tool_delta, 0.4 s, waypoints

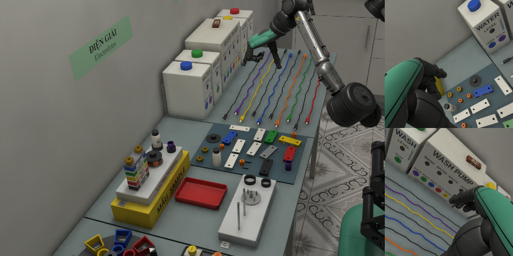R 389 590 1679, 0 100 0, -94 0 35, 96, tips 15 -12 123, 21 106 124, 4 106 125, -13 107 122, -28 104 102. L 173 599 1237, 0 100 0, 94 0 -35, 72, tips 15 12 123, 16 -104 124, 6 -45 80, -10 -40 76, -21 -39 78. Base. Camera 929, -5 56 83, 100 8 0

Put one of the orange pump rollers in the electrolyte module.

R500500500 L501502505500500502495t500495501i500504501m501501495r500499490l501499482 B500500500
